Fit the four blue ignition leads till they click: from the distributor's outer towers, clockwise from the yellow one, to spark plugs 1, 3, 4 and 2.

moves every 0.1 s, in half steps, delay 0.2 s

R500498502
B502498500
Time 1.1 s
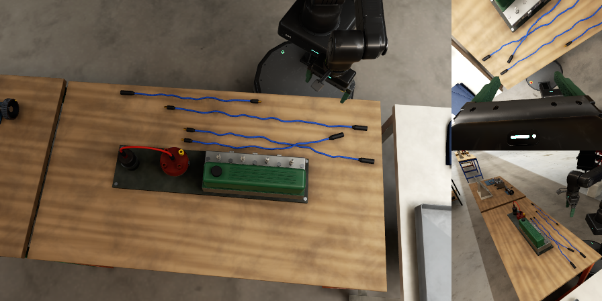C571 R565774392500600500419500559110e582696481

B506494500
R498500502 B513487500
B520480500
B526474500
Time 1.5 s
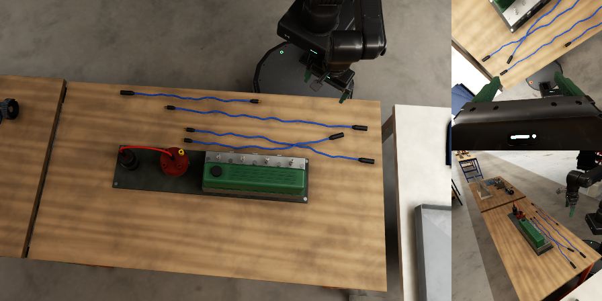C571 R562774392500600500419500559110e579696480

B532469500
B537464500
B541460500
B544456500
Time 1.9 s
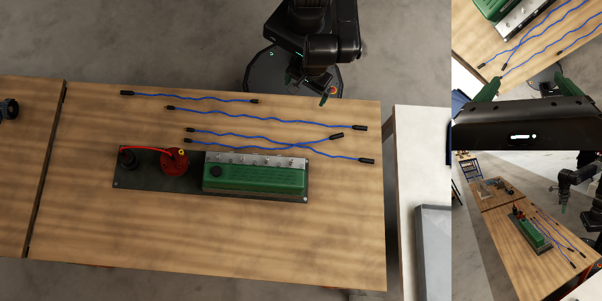C571 R547774389500600500419500559110e566696478

B547453500
B549451499
B550450499
B551450500
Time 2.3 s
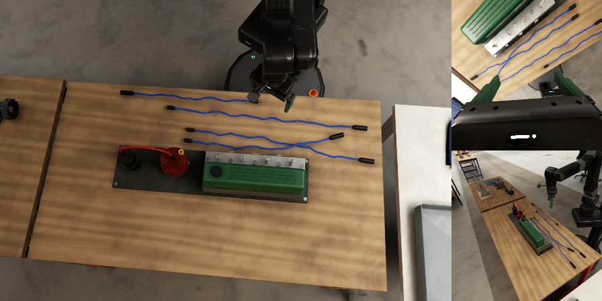C571 R520774385500600500419500559110e541696474

B550451500
B548453500
B545455500
B542458500
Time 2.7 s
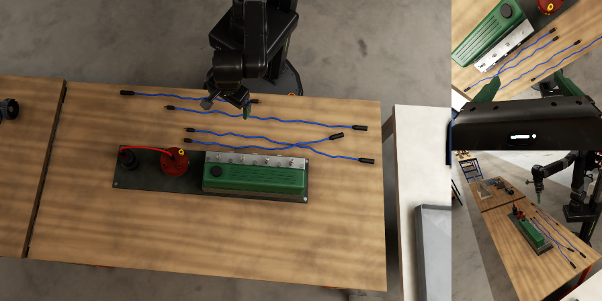C571 R489774380500600500419500559110e511696469

B538463500
B533468500
B528473500
B522478500
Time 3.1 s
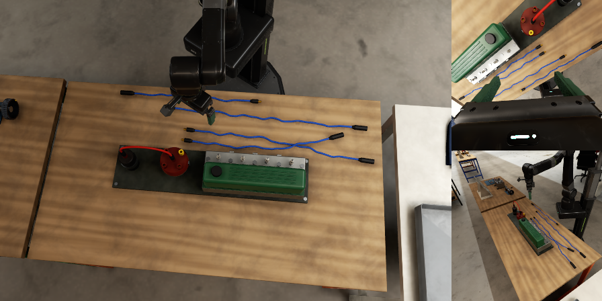C571 R465774376500600500419500559110e485696465

B516484500
B509491500
hold
hold
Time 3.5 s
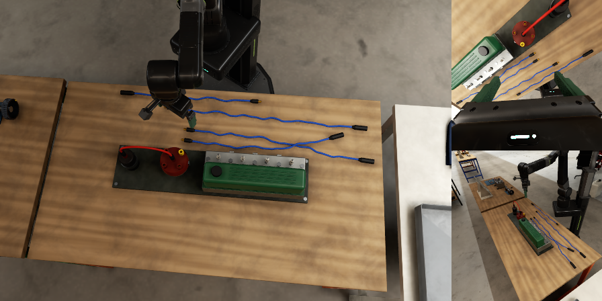C571 R453774374500600500419500559110e472696463

hold
hold
hold
hold
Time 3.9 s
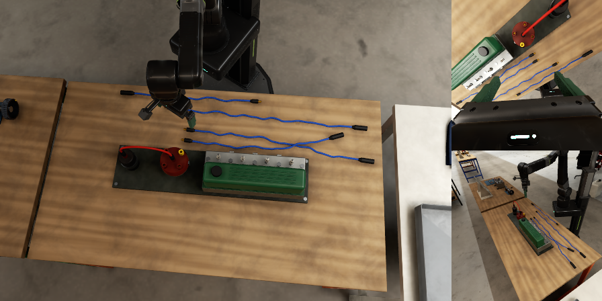C571 R453774374500600500419500559110e471696463

hold
R504518519496494503460
R508540537489488507460
R512558554485484510460
R515566560480482512500
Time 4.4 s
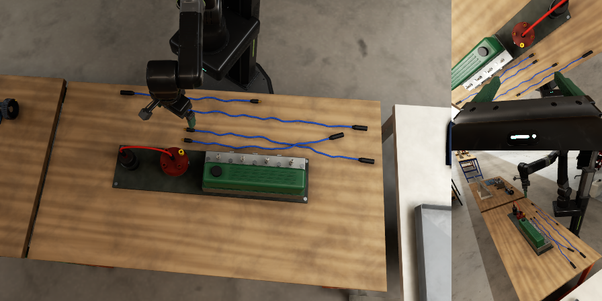C571 R453776375499600499418500558110e471695464

R516570564478482511460
R516570564479482509460
R515570562479480509460
R515566556481482510460
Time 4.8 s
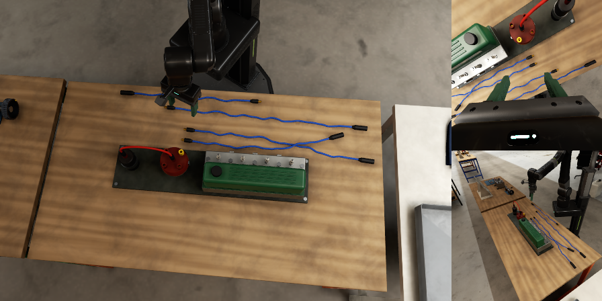C571 R456790387492599485412500547070e472693479

R512552548485486506460
R510538535488488503475
R506520519
hold
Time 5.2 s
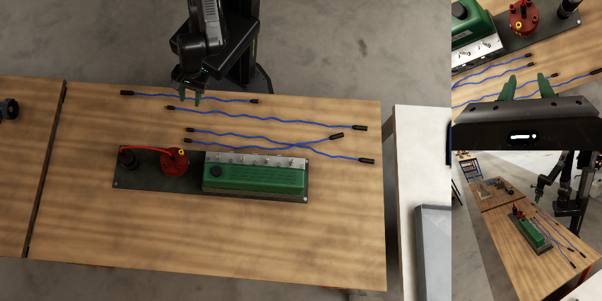C571 R460803399489595471406500535032e471692489

hold
hold
hold
hold
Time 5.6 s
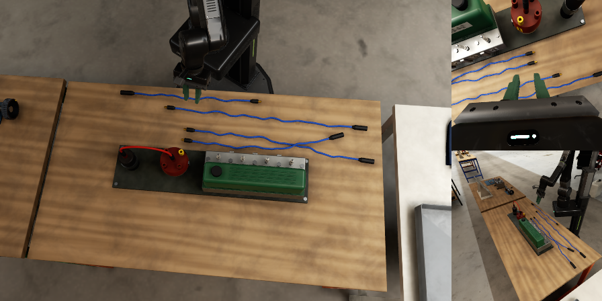C571 R460806401489594467405500533028e471692491

R497510496509484511500
R495520491520466521500
R496526485525454527500
R496528483526448531500
R494530483528444534500
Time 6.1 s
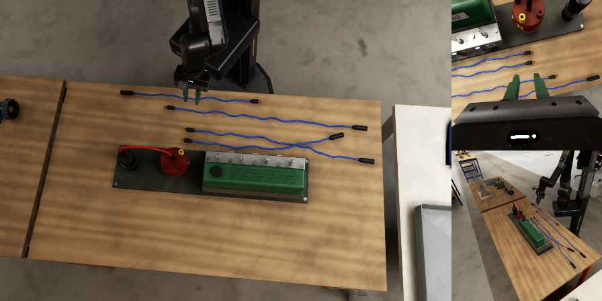C571 R460809400485595474402489517028e472692482

R492528481530444534500
R492528483532444532500
R494528483533444530500
R494528483533444530500
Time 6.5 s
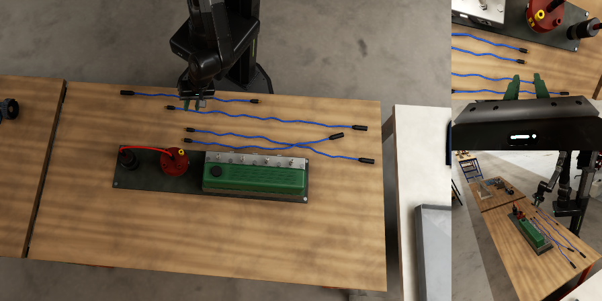C571 R459814396471595484408468477028e475694470

R492526483533444530500
R492526481535444528500
R494526481537446527500
R494526481537446527500
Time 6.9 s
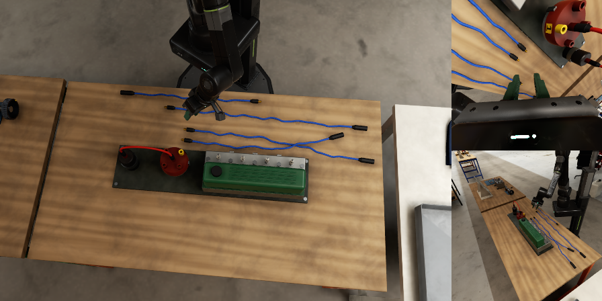C571 R457820393455589492435461434028e481698456

R492526481537446529500
R492526481539446529500
R492528481539448529500
R492544483532458532500
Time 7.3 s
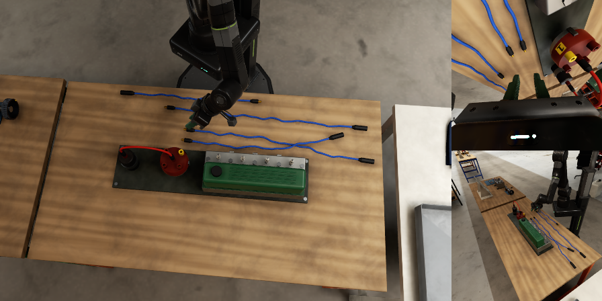C571 R456826388440580495475475406028e486704443

R492562485524468535500
R495568491512482532500
R496560498501494524500
R496534501
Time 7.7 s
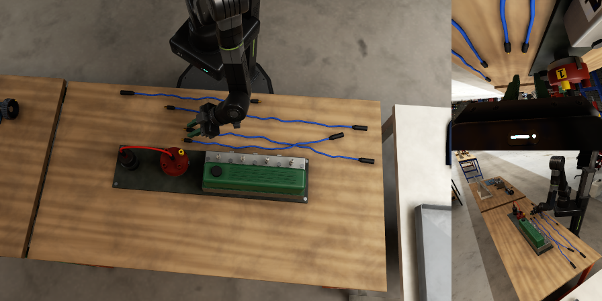C571 R455836384425565492509498400028e494715427

R498512504
hold
R500498502500500500500
hold
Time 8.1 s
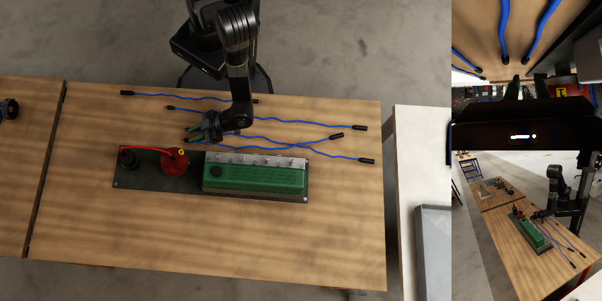C571 R454844383418557490512500401028e498725418

R498502502
R494516501500504500500
R488530501500508500500
R486534500
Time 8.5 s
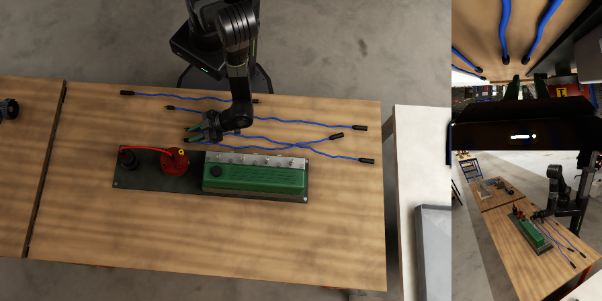C571 R454844383418557490512500401028e498725418

R486532500
R488528501
R488526501
R492514501
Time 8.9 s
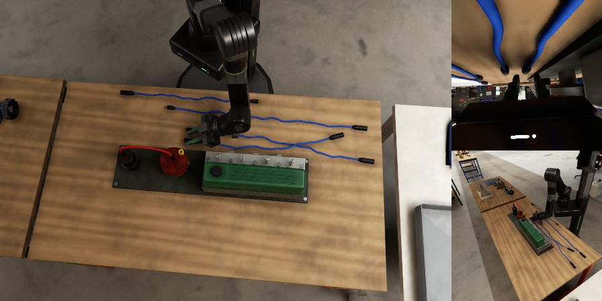C571 R452851383418556493509500400028e498731412

R496504501
hold
hold
hold
hold
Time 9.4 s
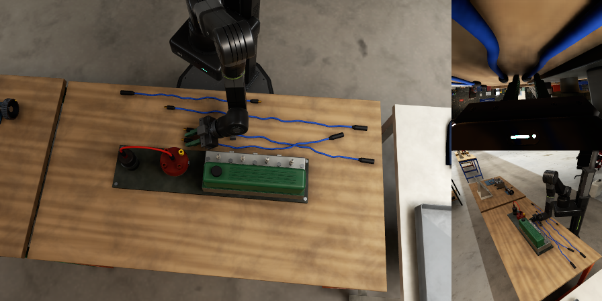C571 R450855383418557493509500400028e497734409

R500498504
hold
hold
R500498502
hold
R500498502500500500472
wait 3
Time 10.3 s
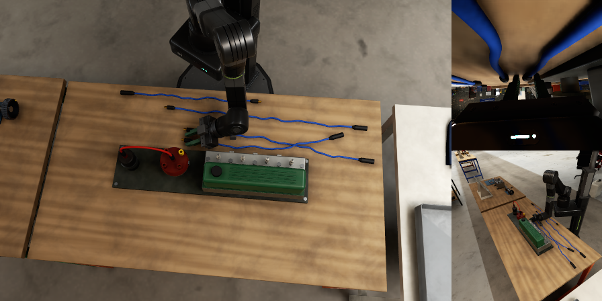C571 R450854383418557493509500400028e497733409

hold
hold
hold
hold
R500468502499500494500
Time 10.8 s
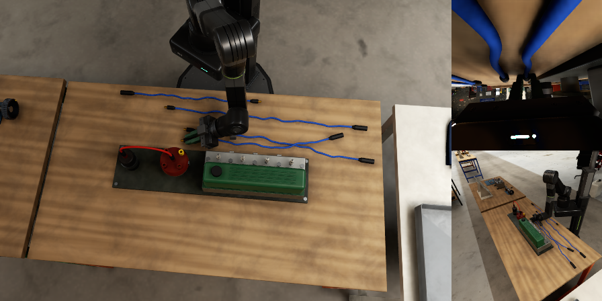C571 R450854383418556493509501400015e497733409

R500436504500498484500
R493414511503494472500
R488406517504490464500
R481400522505488458500
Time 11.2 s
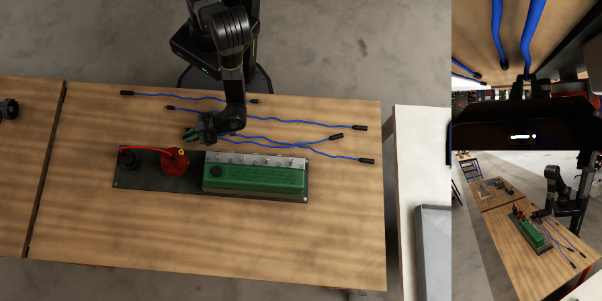C571 R450846384423563492510500400015e494726415

R481398526508486455500
R481402526510484453500
R483408524509484457500
R483408520511484457500
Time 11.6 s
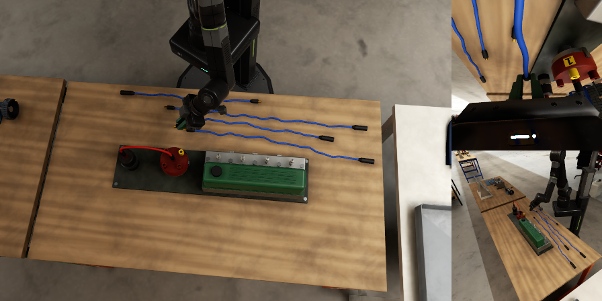C571 R446825388447584490519500402015e480703443

R484408512515482458500
R493412479515476460500
R499418441517470464500
R505434412516468470500
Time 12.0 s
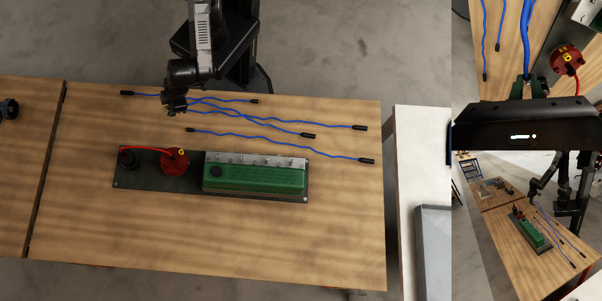C571 R443805391478597492532500405015e472695467

R509448396513468475500
R507460390513472479500
R505470392515478480500
R501490395515488478500
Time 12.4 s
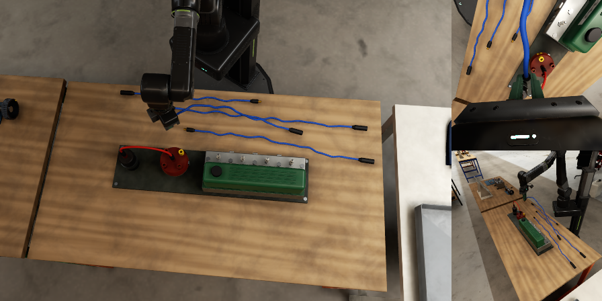C571 R444791372499600500553500415014e468697457

R500512403517494474500
R506552436524494467500
R509588473529494461500
R512604501529494461500
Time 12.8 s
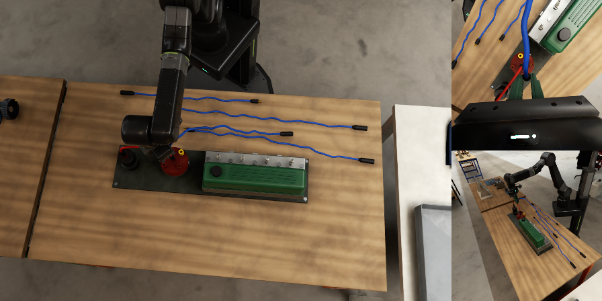C571 R445791350516598513560501420014e464710432

R512600514526494465500
R511584511521496474500
R505562507512498483500
R501532506505498493500
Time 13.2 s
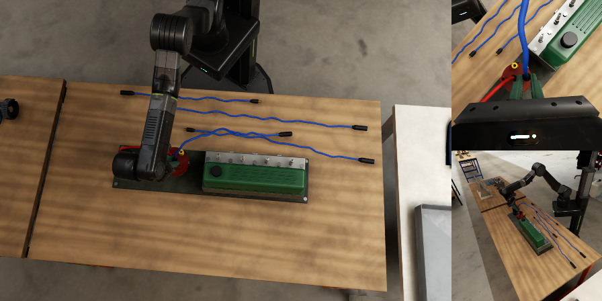C571 R447813349540585534564500423014e456727412

hold
hold
hold
hold
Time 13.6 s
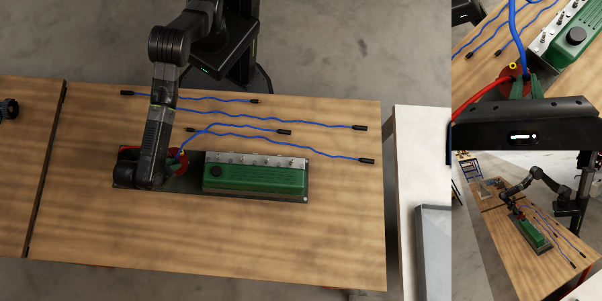C571 R448819350544582538565500424014e454733407

hold
hold
hold
hold
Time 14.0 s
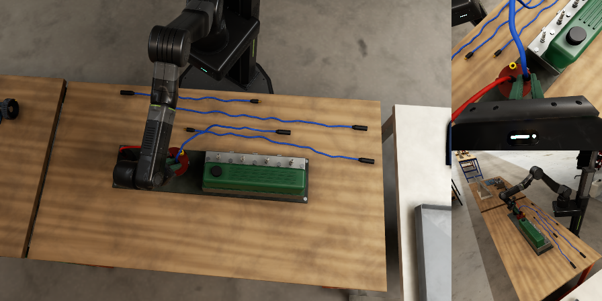C571 R448819350544582538565500424014e454733407

hold
R502502500
R502504498500502498500
R502508500
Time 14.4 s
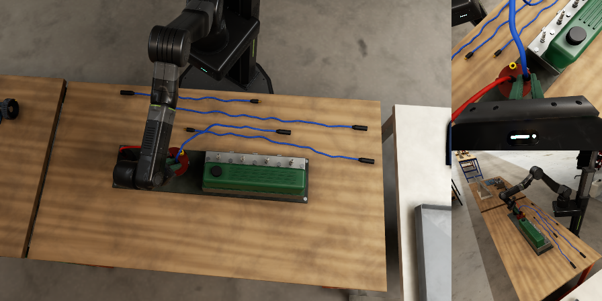C571 R448819350544582538565500424014e454733407

R500510502
R500514504
R500516504
R500520502
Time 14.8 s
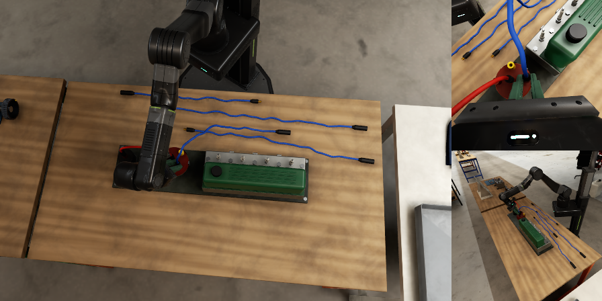C571 R448822349545581538565500424015e454734406

R500522502
R500520502
hold
R500512502498500502500
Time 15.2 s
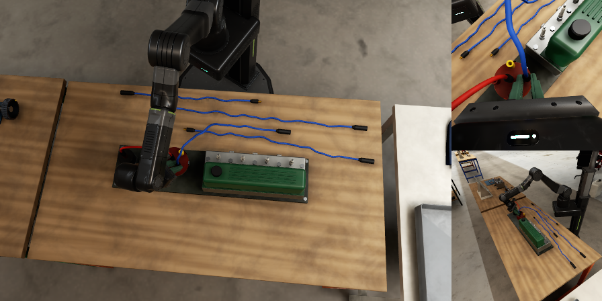C571 R448824349545581538565500424014e453736405

hold
hold
R502506502
R502498502
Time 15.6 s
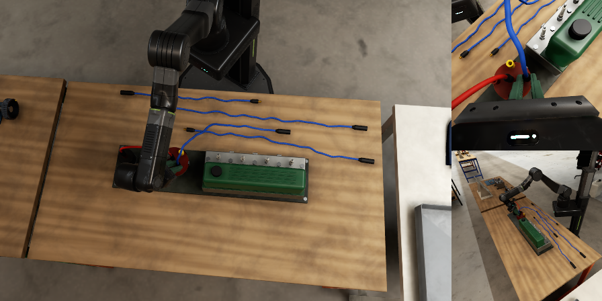C571 R448824349545581538565499424014e453736405

R500494502
hold
hold
hold
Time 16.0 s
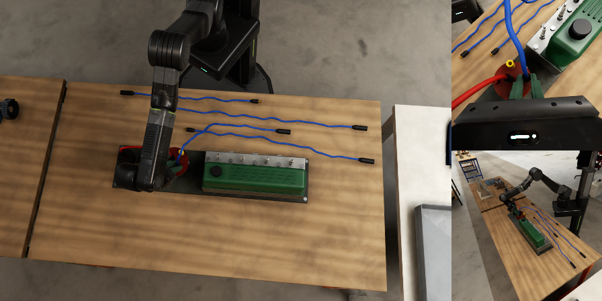C571 R448824349545581538565500424014e453735406

hold
R500494502
R500494502500500500514
hold
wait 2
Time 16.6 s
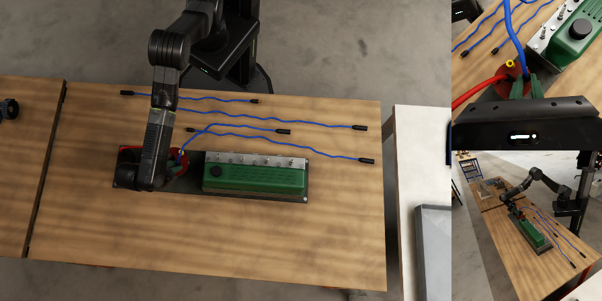C571 R448824349544582537565500424014e454735406

hold
hold
hold
hold
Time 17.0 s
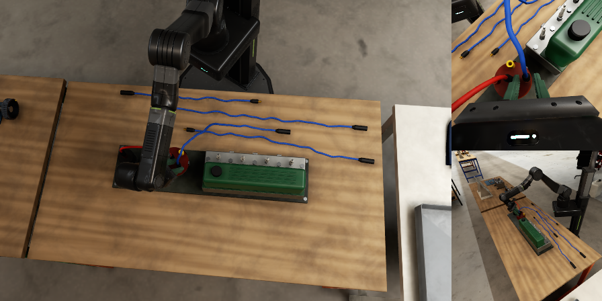C571 R448823349544582537565500424028e454735406

R498496500498500500500
R481476488493500505500
R465452474488502513500
R467418474481508524500
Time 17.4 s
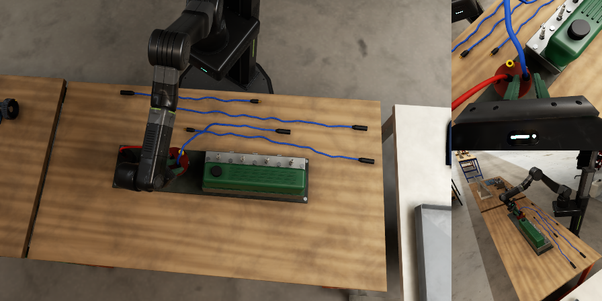C571 R448823349544582537565499424028e454735406

R478394483476512533500
R485378492473516537500
R482380496475522537500
R480394516482538534500
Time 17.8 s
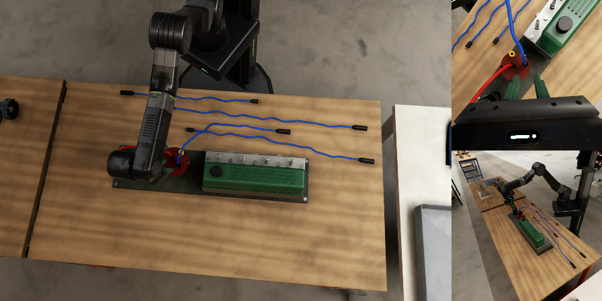C571 R441804343529593522560500420028e456726413

R481412538487554527500
R481432558492568519500
R482448568496574514500
R483454572501576510500
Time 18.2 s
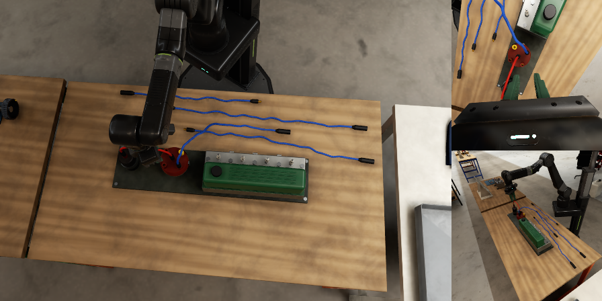C571 R438783348511599504531500405028e461711430

R485458573501576510500
R491470573503576508500
R501488575503576506500
R519518577503578504500
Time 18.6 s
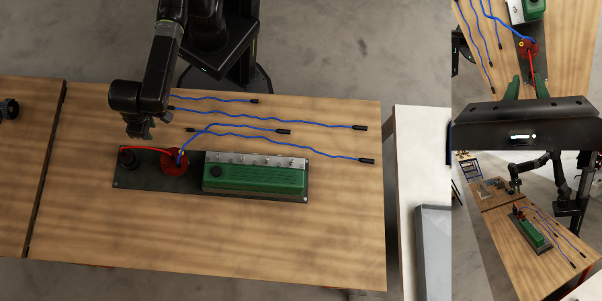C571 R434774363503600499475500403028e463701448

R535546579502578502500
R543560578500578500500
R543564578500578500500
R545564578500578500500
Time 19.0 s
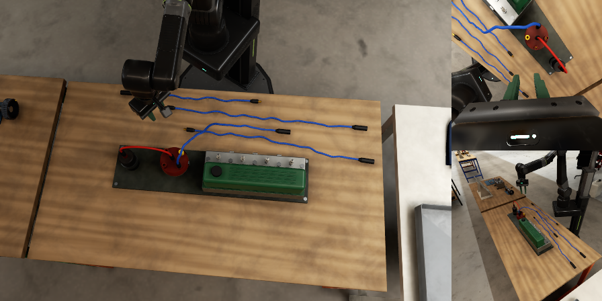C571 R439780379500600500426500432028e467696462

R545564578500578500500
R547564574502578498500
R554562565504578499500
R576558542512574497500
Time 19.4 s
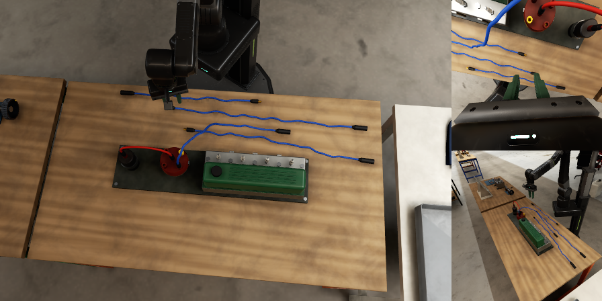C571 R449794395499600500401499484028e470693474

R597552518519570494500
R611548500523568491500
R620542491526566487500
R625540485524566483500
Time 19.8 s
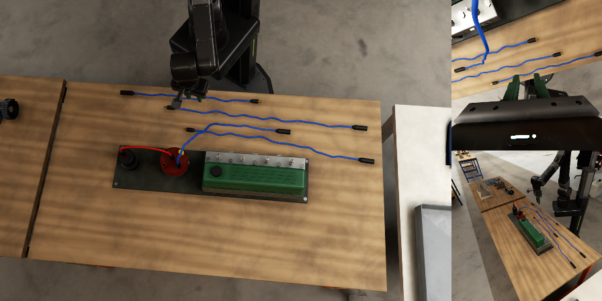C571 R466806403504600509407500537028e472693474

R625540483523564479500
R625540483519564476500
R623540481515564474500
R623538479513564473500
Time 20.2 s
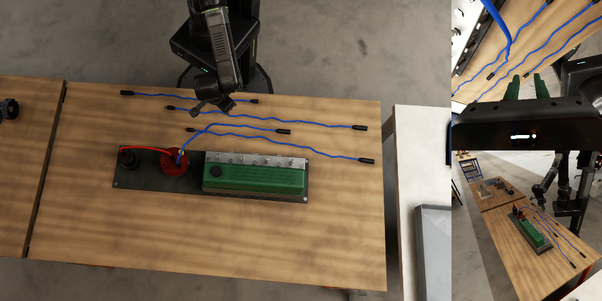C571 R492815400523595520435500576028e478697459

R622536477509564473500
R620534476506562470500
R614538476504560470500
R598552476502552468500
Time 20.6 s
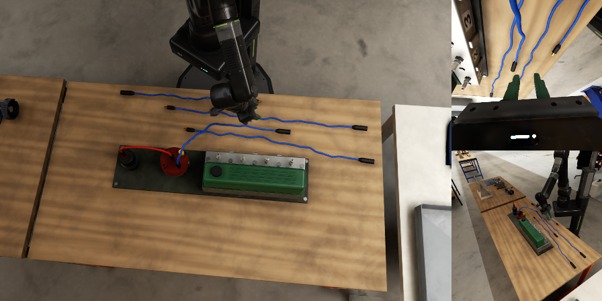C571 R519824395547588512476500597028e484701450

R577568481498542468500
R544572487497524471500
R517562492496510479500
R503536494496502487500
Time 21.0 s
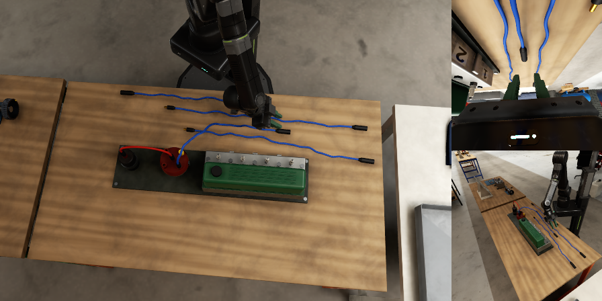C571 R538837392565575494511499599028e491707439

hold
hold
hold
R506516501500498496500
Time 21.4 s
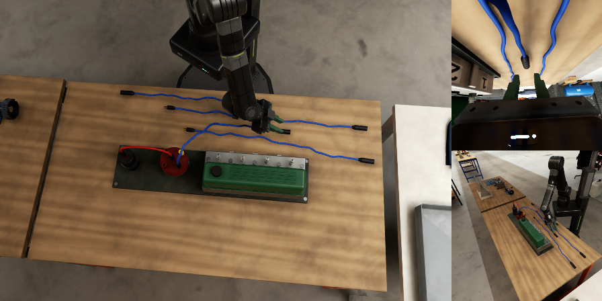C571 R539843391571570491512500599028e491714429

R514534502499498492500
R514540502499498494500
R512534501
R510528501
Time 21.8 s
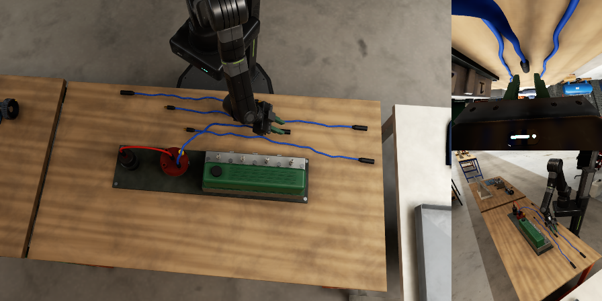C571 R541848391573568491511500599028e492717425

R510526501
R506516501
hold
hold
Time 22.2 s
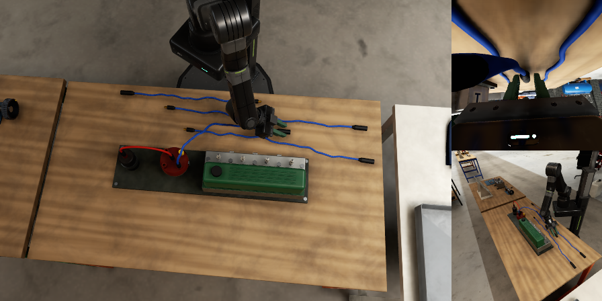C571 R543855391573567492511500599028e495723419

R498498502500500500472
hold
hold
hold
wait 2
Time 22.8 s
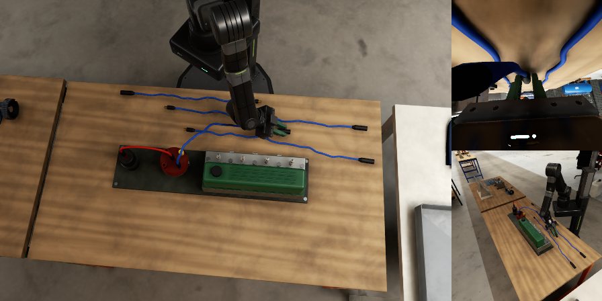C571 R543855390573567492511500599017e495723418

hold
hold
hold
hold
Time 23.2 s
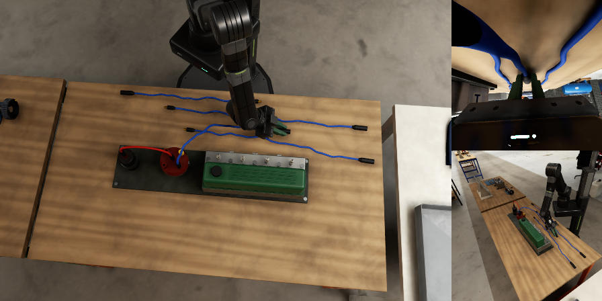C571 R543855390573567492511500599016e495723418

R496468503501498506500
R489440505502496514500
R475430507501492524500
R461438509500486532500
